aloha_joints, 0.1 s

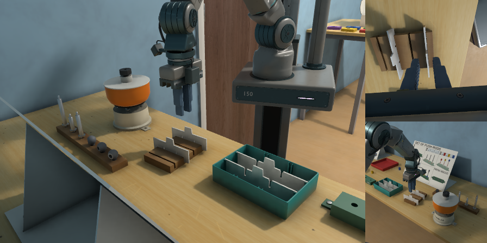R joints 37 35 27 97 -18 53 -75, 565 -162 109, 0 1 -100, -95 32 0, 21. Torso joints 473. Camera 1222 117 410, -83 -36 -43, -37 93 -5
[0.652, 0.608, 0.469, 1.692, -0.323, 0.918, -1.302, 0.19, 0.473]

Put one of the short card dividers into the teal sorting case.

[0.629, 0.635, 0.456, 1.709, -0.338, 0.876, -1.275, 0.19, 0.473]
